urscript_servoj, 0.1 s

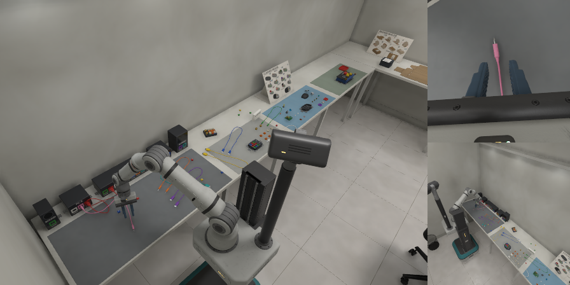R joints 70 54 89 19 58 -151, 301 -477 84, 16 39 -91, 93 -37 0, 30. Torso joints 585. Base. Camera 617 432 1419, -54 -52 -66, -72 69 6
servoj([1.2198, 0.9395, 1.5502, 0.3377, 1.0068, -2.6420])
rq_move(186)
set_torso([0.585])
set_base([0.000, 0.000, 0.0000])

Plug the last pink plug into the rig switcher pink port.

servoj([1.2164, 0.9413, 1.5557, 0.3256, 1.0060, -2.6596])
set_base([0.000, 0.000, 0.0001])
